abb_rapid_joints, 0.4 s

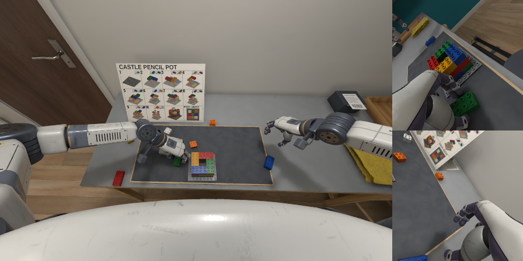R joints 77 86 -108 120 60 -28 18, 426 -337 142, 0 0 -100, 87 49 0, 55, tips 14 12 125, 24 81 126, 6 82 125, -10 40 66, -22 39 59. L joints 59 43 -99 103 91 -39 -53, 383 80 36, 0 0 -100, 19 98 0, 39, tips 15 -20 124, 23 -74 125, 6 -74 125, -10 -40 66, -21 -39 60. Torso joints 760. Base. Head -1 58. Camera 119 -1 697, 53 -1 -85, -2 -100 0
T_ROB_R: MoveAbsJ [76.6,86.2,-108.1,120.4,60.2,-27.8,17.7], vmax, fine, tool0;
T_ROB_R: g_MoveTo 54.6;
T_ROB_R: Set_thumb [14.4,11.8,124.8];
T_ROB_R: Set_index [23.7,81.3,125.6];
T_ROB_R: Set_middle [6.4,81.5,125.4];
T_ROB_R: Set_ring [-9.7,39.8,65.6];
T_ROB_R: Set_little [-21.7,39.1,59.3];
T_ROB_L: MoveAbsJ [59.3,43.2,-99.2,102.9,91.2,-39.3,-53.1], vmax, fine, tool0;
T_ROB_L: g_MoveTo 38.6;
T_ROB_L: Set_thumb [14.9,-20.2,124.4];
T_ROB_L: Set_index [23.3,-74.0,125.5];
T_ROB_L: Set_middle [6.0,-73.7,125.3];
T_ROB_L: Set_ring [-9.7,-40.2,65.6];
T_ROB_L: Set_little [-21.2,-38.8,59.5];
Set_torso [760.0];
Set_base [0.0,0.0,0.0];
Set_head [-1.2,57.9];

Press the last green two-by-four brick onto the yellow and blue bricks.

T_ROB_R: g_MoveTo 54.8;
T_ROB_R: Set_thumb [14.5,11.4,124.8];
T_ROB_R: Set_index [23.7,81.7,125.6];
T_ROB_R: Set_middle [5.7,81.4,125.5];
T_ROB_R: Set_little [-21.6,39.1,59.5];
T_ROB_L: MoveAbsJ [58.6,42.8,-99.3,102.1,91.0,-38.8,-53.6], vmax, fine, tool0;
T_ROB_L: g_MoveTo 25.1;
T_ROB_L: Set_thumb [14.9,-26.4,124.4];
T_ROB_L: Set_index [23.3,-65.9,125.5];
T_ROB_L: Set_middle [6.0,-65.5,125.3];
T_ROB_L: Set_ring [-9.7,-40.3,65.2];
T_ROB_L: Set_little [-21.0,-38.8,59.5];
Set_base [0.0,0.1,0.0];
